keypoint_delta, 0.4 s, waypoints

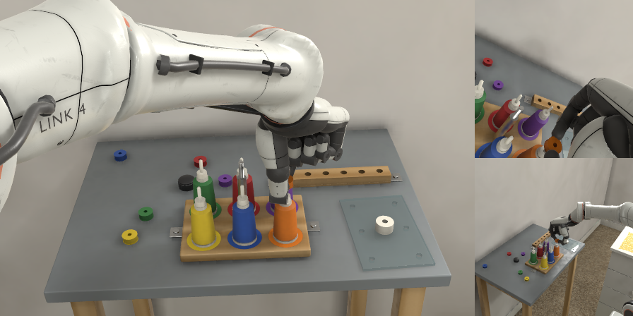R 49 514 691, 1 100 2, 32 -3 95, 7, tips 24 46 154, 25 85 156, 9 63 89, -14 60 80, -31 60 72. Camera 627, -3 55 83, 100 5 0

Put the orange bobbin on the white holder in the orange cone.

R500511500503500507498500493t502506497i501494497m500500500r499500501l501500500
